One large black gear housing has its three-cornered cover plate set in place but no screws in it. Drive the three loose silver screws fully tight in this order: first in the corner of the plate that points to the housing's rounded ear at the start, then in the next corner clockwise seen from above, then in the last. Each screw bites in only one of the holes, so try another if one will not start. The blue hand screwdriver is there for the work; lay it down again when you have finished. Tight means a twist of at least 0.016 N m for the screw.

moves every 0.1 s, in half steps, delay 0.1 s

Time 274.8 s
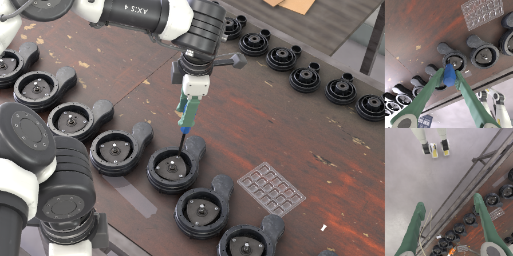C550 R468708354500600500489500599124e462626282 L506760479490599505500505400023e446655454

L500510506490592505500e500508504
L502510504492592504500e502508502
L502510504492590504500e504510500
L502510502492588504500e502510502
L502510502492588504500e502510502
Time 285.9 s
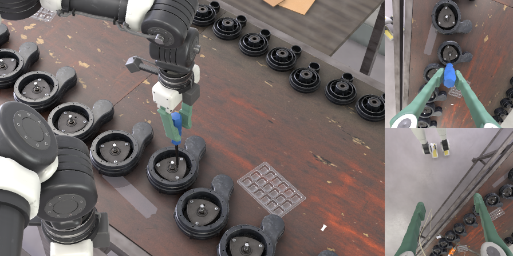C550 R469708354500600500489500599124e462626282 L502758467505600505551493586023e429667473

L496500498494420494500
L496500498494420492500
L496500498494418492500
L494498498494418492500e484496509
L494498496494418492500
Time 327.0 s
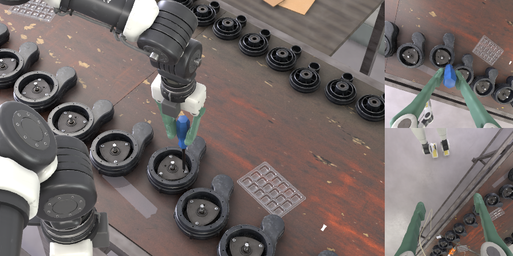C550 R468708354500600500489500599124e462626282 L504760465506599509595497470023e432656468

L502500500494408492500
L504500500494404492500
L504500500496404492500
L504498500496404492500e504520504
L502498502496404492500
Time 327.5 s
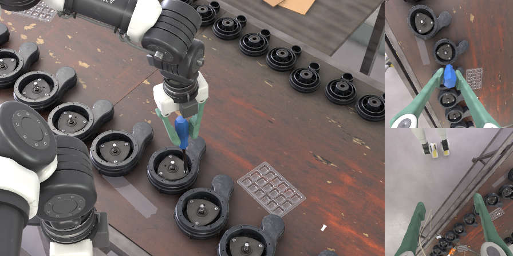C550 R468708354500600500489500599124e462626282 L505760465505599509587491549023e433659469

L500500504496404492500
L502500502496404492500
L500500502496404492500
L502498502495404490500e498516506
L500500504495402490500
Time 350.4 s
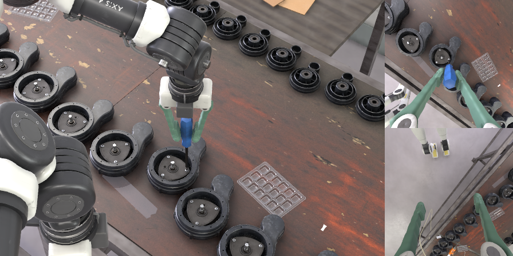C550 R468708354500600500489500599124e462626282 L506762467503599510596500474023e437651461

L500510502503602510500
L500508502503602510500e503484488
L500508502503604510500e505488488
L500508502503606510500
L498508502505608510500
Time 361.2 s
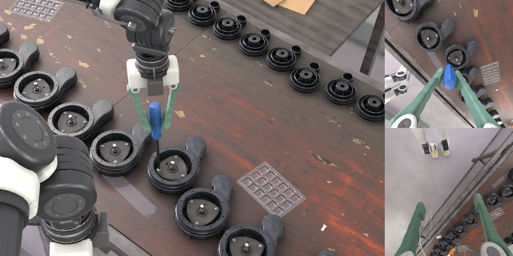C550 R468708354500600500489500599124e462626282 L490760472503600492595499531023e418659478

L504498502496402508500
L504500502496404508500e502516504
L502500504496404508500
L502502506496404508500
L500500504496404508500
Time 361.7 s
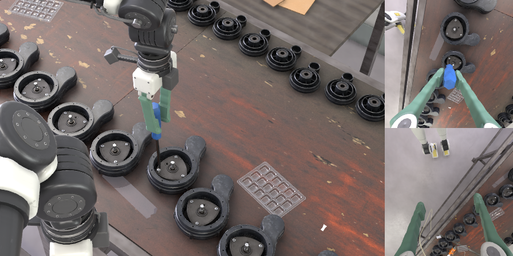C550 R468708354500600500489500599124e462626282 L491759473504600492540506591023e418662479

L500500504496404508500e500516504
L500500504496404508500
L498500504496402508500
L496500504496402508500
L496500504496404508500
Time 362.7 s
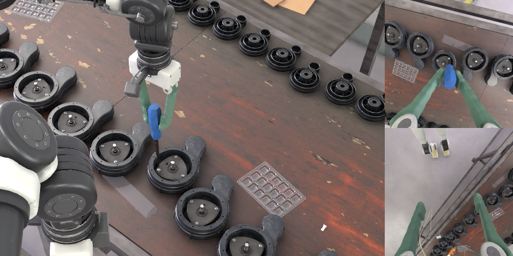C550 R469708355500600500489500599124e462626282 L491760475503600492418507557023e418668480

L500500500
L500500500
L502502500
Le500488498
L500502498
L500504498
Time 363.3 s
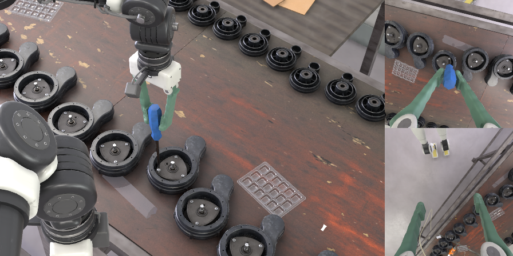C550 R468708355500600500489500599124e462626282 L491760475503600492418507557023e418667480

L500508500e502496498
L500506500e500490498
L500502500
hold
hold
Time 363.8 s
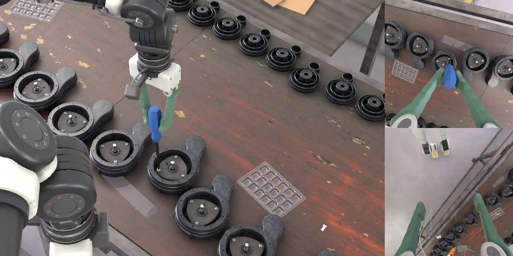C550 R468708354500600500489500599124e462626282 L491761474503600492418507557023e418665479

L500506500500510498500e500494498
L502508498500524498500
L502510498502554494500
L502510498504584492500
L500510498504596492500
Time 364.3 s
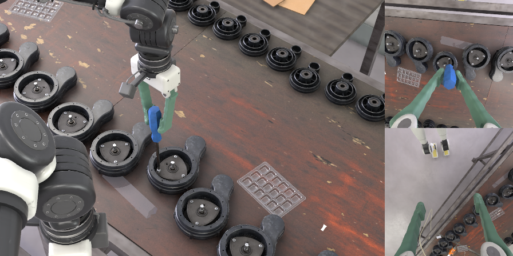C550 R468708354500600500489500599124e462626282 L491761474503600492433508574023e419663479

L500510498504598492500
L500510498504598492500
L500510498504598492500
L500510498504598492500
L498510498504600492500
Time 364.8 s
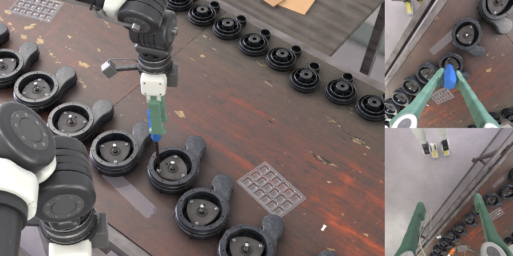C550 R468708354500600500489500599124e462626282 L491761473503600491527508596023e420657477

L496510498505604490500
L496510500505604490500
L496510500504602492500
L496510500504602492500
L496510502504604492500
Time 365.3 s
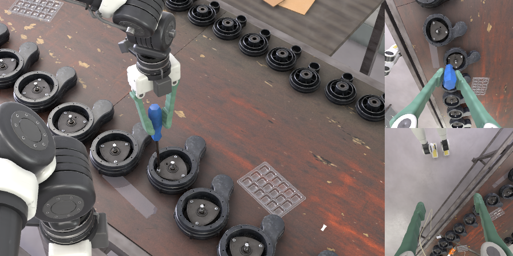C550 R468708354500600500489500599124e462626282 L490761472503600491595500532023e420652474

L496510502504598492500e502492496
L498510502504590492500e500496498
L498510502504584492500e502492496
L496510502504588492500
L498510502504596492500
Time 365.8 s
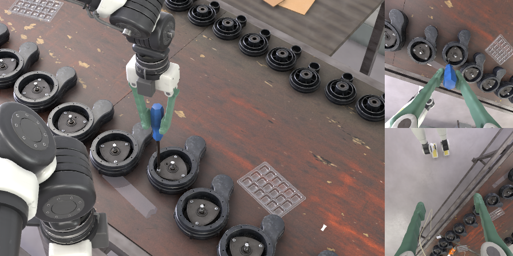C550 R468708354500600500489500599124e462626282 L490761473503600492585493448023e420648472

L498510504504602492500
L498510504504604492500
L498510504504602492500
L498510504506602492500
L500510504506604492500
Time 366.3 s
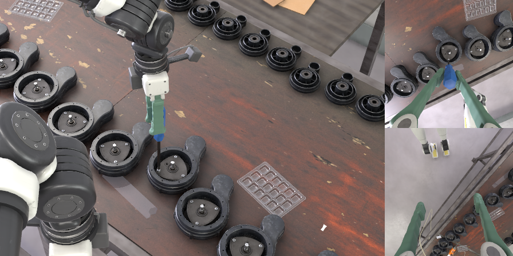C550 R468708354500600500489500599124e462626282 L489761474504600491515491402023e422643469

L500510504504606492500
L502510504504608492500
L502510504506608492500
L502510504505608490500e519488477
L504510504503608490500e517492479
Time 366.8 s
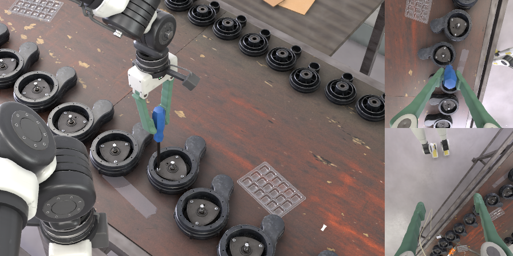C550 R468708354500600500489500599124e462626282 L490761474503600492418498443023e428636460

L504508502504604492500e519492477
L502502502504570494500
L502492502
L502490500498470502500
L498494500498418506500e478512529
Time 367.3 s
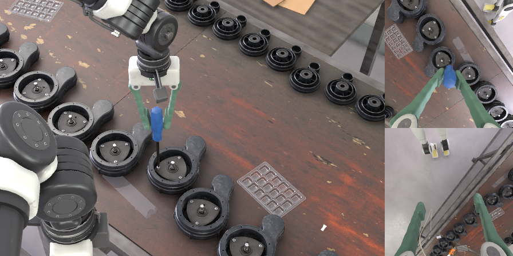C550 R469708354500600500489500599124e462626282 L490760475503600492400503497023e429634457

L494500500496396508500
L496500500496394508500
L498500498497394510500
L498500496497396510500e480530533
L498500496496396508500
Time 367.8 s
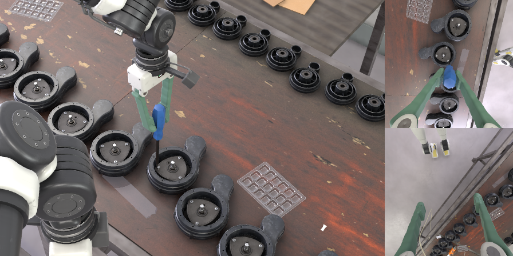C550 R468708355500600500489500599124e462626282 L490760475503600492439495421023e424639464

L496500498496398508500
L498498496497400510500
L500498496497400510500
L502500496497400510500
L502500496498406508500
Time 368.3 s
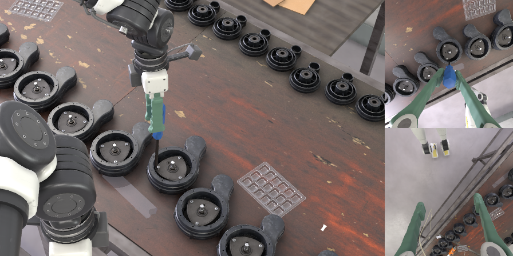C550 R468708354500600500489500599124e462626282 L489760474503600491541491409023e420647472

L502500498498414508500
L502500498498418506500
L502500498496412506500
L502500498496404508500
L502500500497400510500
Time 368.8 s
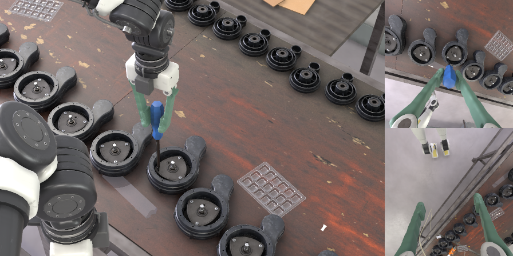C550 R468708354500600500489500599124e462626282 L490760473503600492596494472023e419651475

L504500500497400510500
L504498500496400508500
L504500500498400508500
L502500502496400508500
L502500502497400510500
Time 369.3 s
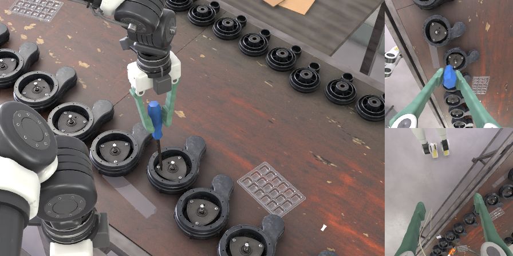C550 R468708354500600500489500599124e462626282 L491760473503600492583502555023e419655476

L502500502496402508500
L502500502498404508500e498522508
L502500504496404508500
L500500504497404510500
L500500502496404508500
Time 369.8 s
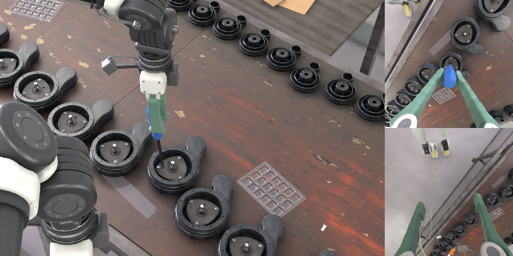C550 R468708354500600500489500599124e462626282 L491760474503600492504508600023e419660478

L498500502498402508500
L498500504496402508500
L498500504496404508500
L498500502498420508500
L500498500498458504500
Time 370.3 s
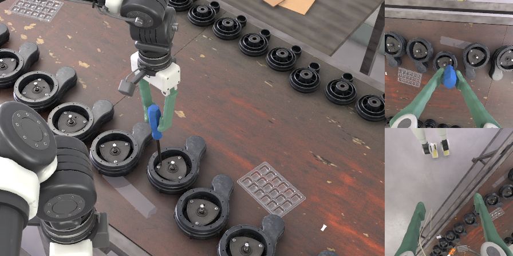C550 R468708354500600500489500599124e462626282 L491760475503600492418507557023e419663479

L500500500500488500500
L500500500500498500500
hold
hold
L498502502498500500500
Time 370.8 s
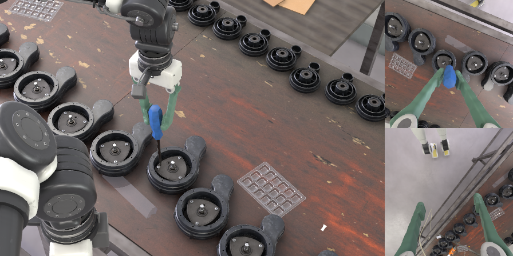C550 R468708354500600500489500599124e462626282 L491760475503600492412506546023e419664479

L498502504496500502500
L496502506496500502500
L498502504498500502500e508492494
L498500502498500502500
hold
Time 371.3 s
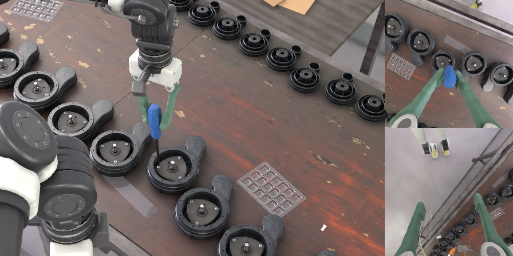C550 R468708354500600500489500599124e462626282 L490761476501599489411506546023e420663478

hold
hold
L500500500500542496500
L498500500501584490500
L498500502501596488500
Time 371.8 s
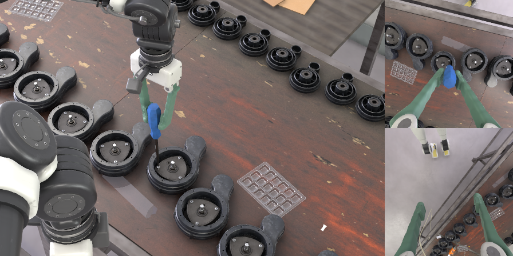C550 R468708355500600500489500599124e462626282 L490761476500599488424508565023e420662478

L496500502501588490500
L498498502500554494500
L500500500500518498500
L500500500
L500500500500500500500
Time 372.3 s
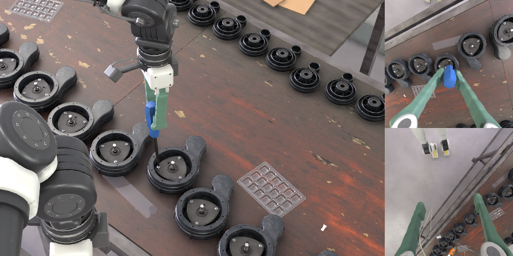C550 R468708354500600500489500599124e462626282 L490761476501599489467511594023e420659477

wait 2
L498500500
hold
L498504500
L498508500
hold
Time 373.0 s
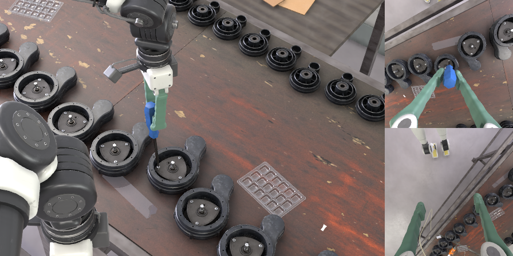C550 R468708354500600500489500599124e462626282 L489761476501599489467511594023e419660477

hold
L500504500
L502506500
L510508505
L519508511500502500500
L514508507500510498500
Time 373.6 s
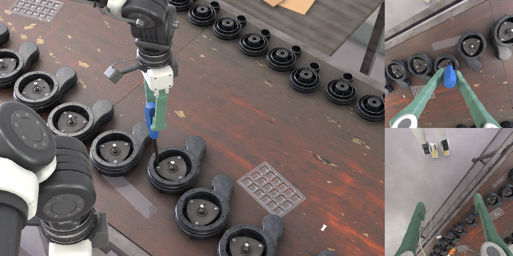C550 R468708354500600500489500599124e462626282 L491761477501599488467511594023e422660476

L506510502502524496500
L500510498502556492500
L498510496501588490500
L498510496501602490500
L498510496501604490500e502486494
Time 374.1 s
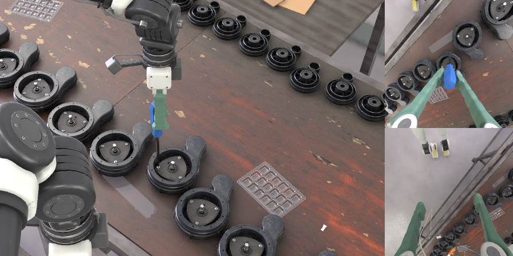C550 R468708354500600500489500599124e462626282 L492761477501599488508512599023e423658475

L498510498501604488500e500488496
L496510498501604488500e500484494
L496510498501604488500
L496510498501604488500
L494510498501604488500
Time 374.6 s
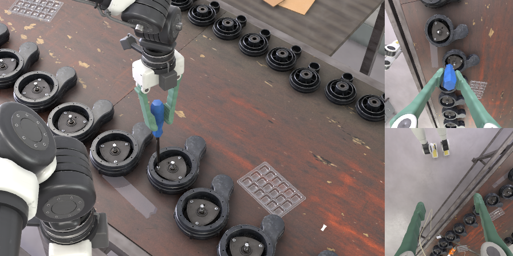C550 R468708354500600500489500599124e462626282 L491761476500599488588505548023e423652472

L494510500501604488500
L494510502501604488500
L494510502501604488500
L496510502501604488500
L496510504501604488500
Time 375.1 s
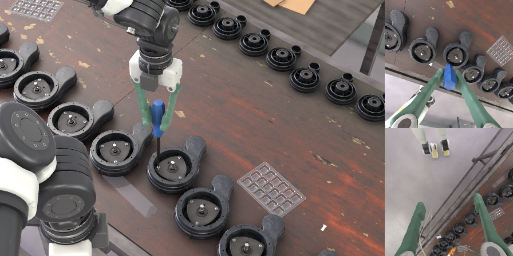C550 R468708354500600500489500599124e462626282 L490761476501599488588494454023e424646469

L496510504501604488500
L496510506501606488500
L498510506501608488500
L498510506501610488500
L500510506503610488500
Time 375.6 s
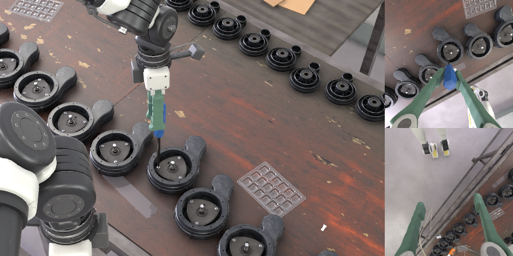C550 R468708354500600500489500599124e462626282 L489762477501599488498488401023e428639462

L500510506503608488500
L502510506501606488500
L502510506501602490500e519498481
L502510504501598490500e513502489
L504510504501594488500e508504496
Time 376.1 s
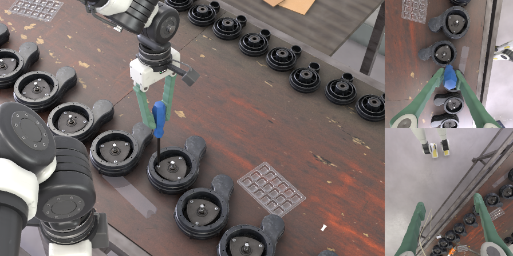C550 R468708354500600500489500599124e462626282 L490762478500599488414494449023e432637457

L504510502501594488500e506504498
L504502502502566492500e500502502
L502492502502526496500
L500490500500478502500e483502517
L496492498500436508500e477510527
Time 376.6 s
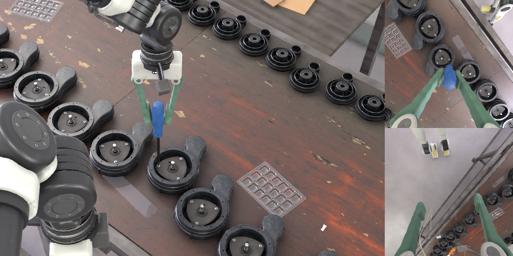C550 R469708355500600500489500599124e462626282 L491761478501599489400501499023e431637458

L494496500499412510500e481514527
L496498498499400512500
L496500496499394514500
L496500496501392514500
L498500496501394512500
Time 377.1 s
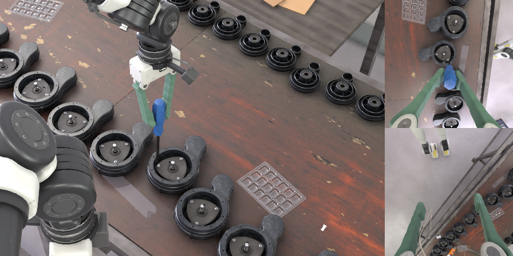C550 R468708354500600500489500599124e462626282 L490760478500599488439491421023e426641465

L498500494499396512500
L498500494499396512500
L500500496499396512500
L502498496499398512500
L504498496499400512500
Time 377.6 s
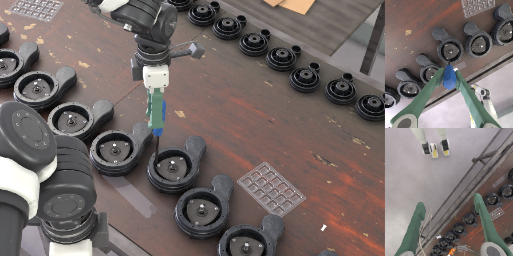C550 R468708354500600500489500599124e462626282 L489760476501599488535489407023e422646470

L504500496501400512500
L504500496501402512500e495524514
L502500498499408510500
L502500500499416510500
L504500500499418510500
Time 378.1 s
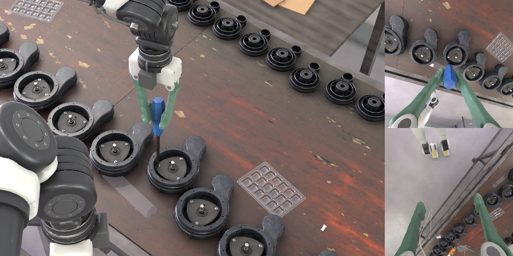C550 R468708354500600500489500599124e462626282 L490760475501599489593495464023e421651473

L506500500499410512500
L506498500501404512500
L504500502501400512500
L504500504499400512500
L502500504499400512500
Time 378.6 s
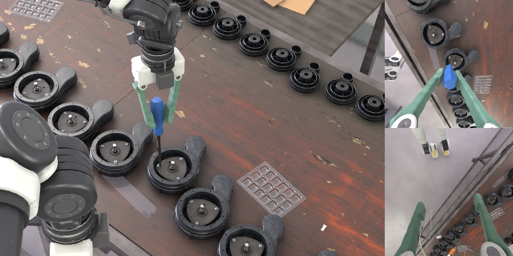C550 R468708354500600500489500599124e462626282 L491760476500599489582506557023e422657475

L502500504499400512500
L502502504499400512500
L502500504501400512500
L500500504501398512500
L498500504499398510500
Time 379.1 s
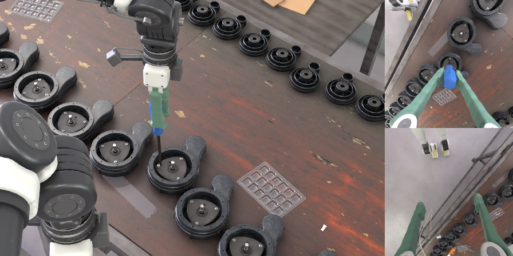C550 R468708354500600500489500599124e462626282 L492760477500599489509511599023e422660476

L496500506499400512500
L496500504499402512500
L496500502501402512500
L498500502501418510500e494516508
L498500502498458504500
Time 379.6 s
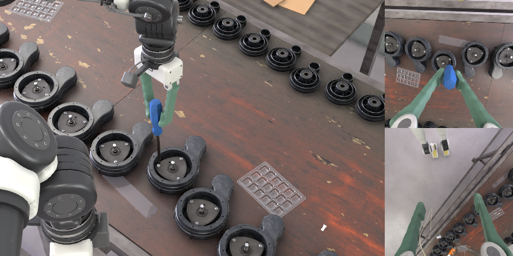C550 R468708354500600500489500599124e462626282 L491760478501599489423508563023e421664478

L498500502500488502500
L500498500500498500500
L502498498
L500500498
L498504500
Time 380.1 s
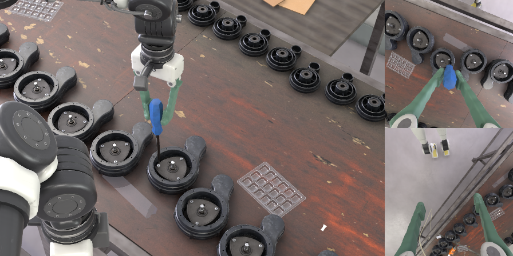C550 R468708354500600500489500599124e462626282 L491760478501599489412506547023e421665478

L498506500
L498508500e500492498
L498508500e502490496
L500504500
hold
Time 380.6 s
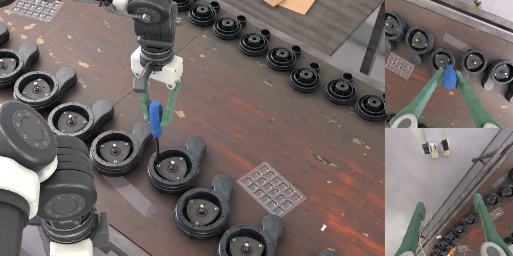C550 R468708354500600500489500599124e462626282 L491762478501599488412506547023e421664478

hold
hold
L504506504498510502500
L506510504496526500500
L504512502498554496500
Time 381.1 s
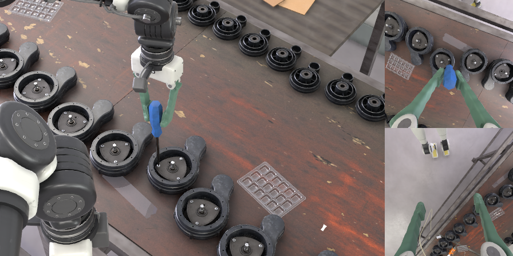C550 R468708354500600500489500599124e462626282 L491762479499599487415506552023e423664477

L502512502499582490500
L500510502499596486500
L498510502499600486500
L500510500499600486500
L504510500501602486500
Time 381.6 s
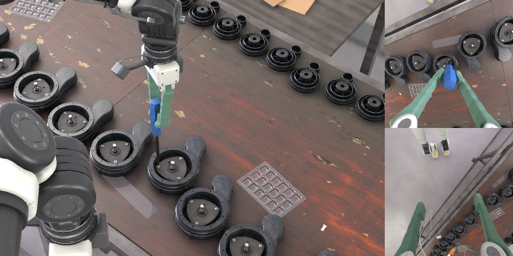C550 R468708354500600500489500599124e462626282 L492762479499599486471513595023e424661475

L506510498501604486500
L506510498499602486500
L504510496499604486500e502486494
L500510496499606484500e498486496
L496510498499608484500e496484496
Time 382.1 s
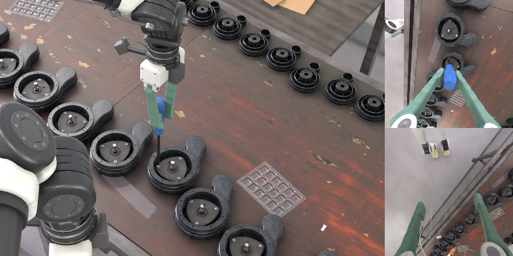C550 R468708354500600500489500599124e462626282 L493762478498599486563512577023e427655472

L492510500499608484500e498482494
L494510500499608484500
L494510500499608486500
L494510500499608486500
L494510502499608486500
